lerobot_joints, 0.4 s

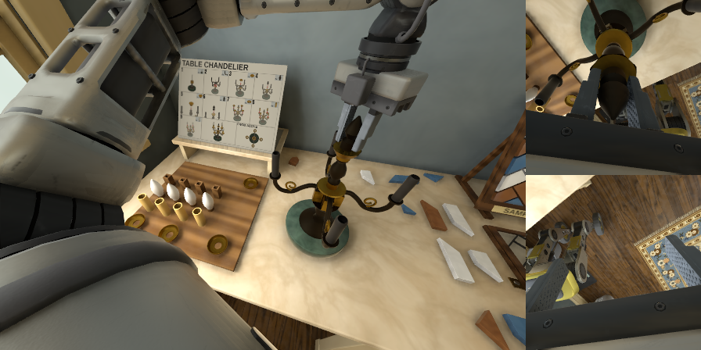R joints 24 116 14 109 129 -115 26, 250 -390 441, 0 0 -100, 0 -100 0, 110. L joints 120 26 -101 92 -64 92 41, 436 87 329, 0 0 -100, -38 -92 0, 29. Torso joints 472. Base. Head 36 44. Camera 106 49 510, 58 43 -69, 59 -80 0
{"right_j1.pos": 23.7, "right_j2.pos": 115.6, "right_j3.pos": 14.2, "right_j4.pos": 109.4, "right_j5.pos": 129.0, "right_j6.pos": -115.2, "right_j7.pos": 26.3, "right_grip.pos": 100, "left_j1.pos": 119.7, "left_j2.pos": 26.1, "left_j3.pos": -101.0, "left_j4.pos": 91.8, "left_j5.pos": -63.7, "left_j6.pos": 91.9, "left_j7.pos": 41.1, "left_grip.pos": 26, "t1.pos": 472.1, "forward.pos": 0.0, "left.pos": 0.0, "turn_left.pos": 0.0, "pan.pos": 36.5, "tilt.pos": 43.7}

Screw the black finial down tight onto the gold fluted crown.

{"right_j1.pos": 23.8, "right_j2.pos": 115.4, "right_j3.pos": 14.0, "right_j4.pos": 109.6, "right_j5.pos": 128.9, "right_j6.pos": -115.1, "right_j7.pos": 26.4, "right_grip.pos": 100, "left_j1.pos": 115.0, "left_j2.pos": 26.6, "left_j3.pos": -95.1, "left_j4.pos": 92.0, "left_j5.pos": -67.8, "left_j6.pos": 95.6, "left_j7.pos": -7.7, "left_grip.pos": 0, "t1.pos": 473.3, "forward.pos": 0.0, "left.pos": 0.0, "turn_left.pos": 0.0, "pan.pos": 36.4, "tilt.pos": 43.7}
